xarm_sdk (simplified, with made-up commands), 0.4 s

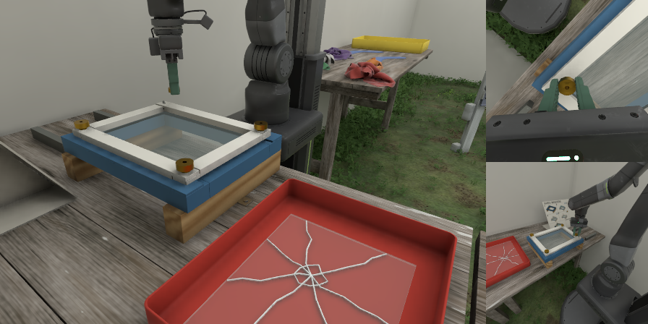R 395 -64 151, 0 1 -100, 64 77 1, 25. Base. Camera 905 496 336, -73 -51 -46, -58 82 1
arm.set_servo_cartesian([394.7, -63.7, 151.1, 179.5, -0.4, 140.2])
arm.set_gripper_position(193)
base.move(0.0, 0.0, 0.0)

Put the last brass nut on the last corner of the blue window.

arm.set_servo_cartesian([397.0, -107.6, 131.5, 180.2, -0.1, 157.8])
arm.set_gripper_position(1)
base.move(0.0, 0.1, 0.0)
